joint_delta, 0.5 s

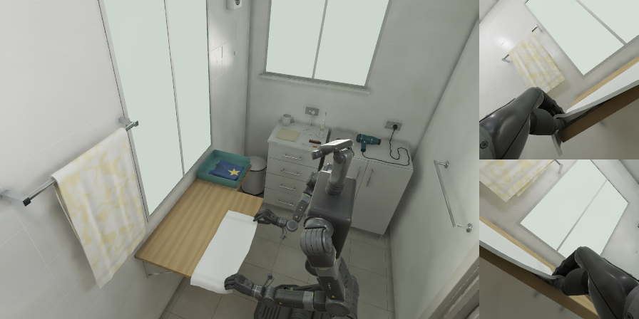R joints 18 45 -89 98 -77 -78 126, 368 -196 22, 81 1 -58, 58 2 81, 0, tips 15 40 125, 21 52 126, 3 49 126, -13 47 122, -27 49 109. L joints -30 1 4 99 -4 22 7, 357 243 23, 81 2 -58, -58 -2 -81, 0, tips 14 -40 126, 20 -54 127, 2 -49 126, -13 -47 121, -28 -49 109. Torso joints 391. Base. Camera 29 1005 1356, 29 -76 -58, -93 -38 3

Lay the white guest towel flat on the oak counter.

R526542522588598557430500t504535482i498479491m502490495r500500500l499500500 L501516492589502344509500t505463481i499522490m503511494r500500500l500499500 B500500500
